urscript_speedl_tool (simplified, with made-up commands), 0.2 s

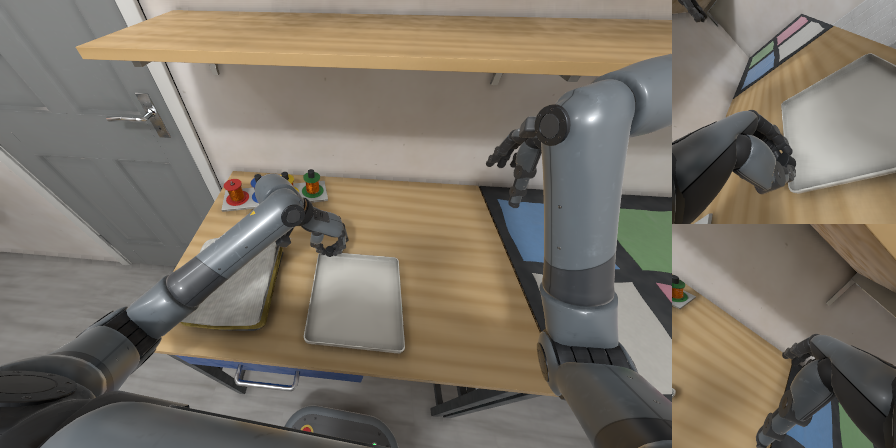R 325 308 384, 0 100 0, 15 0 99, 96, tips 17 -13 122, 29 106 123, 6 107 125, -18 107 121. L -18 540 384, -1 100 0, -98 -1 -18, 13, tips 17 -33 123, 25 -63 125, 6 -62 124, -13 -42 57. Base. Head 9 49. Camera 1401, 0 75 66, 100 0 0

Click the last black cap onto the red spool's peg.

right: speedl(in_tool([0.000, 0.000, 0.000, 0.00, 0.00, 0.00]), a=5)
right: rq_move(0)
right: set_thumb([0.000, 0.000, 0.000])
right: set_index([0.000, 0.000, 0.000])
right: set_middle([0.000, 0.000, 0.000])
right: set_ring([0.000, 0.000, 0.000])
left: speedl(in_tool([-0.130, 0.021, -0.116, 0.00, 0.00, 0.00]), a=5)
left: rq_move(255)
left: set_thumb([0.000, 0.000, 0.000])
left: set_index([0.000, 0.000, 0.000])
left: set_middle([0.000, 0.000, 0.000])
left: set_ring([0.000, 0.000, 0.000])
set_base([0.000, 0.000, 0.00])
set_head([0.00, 0.00])
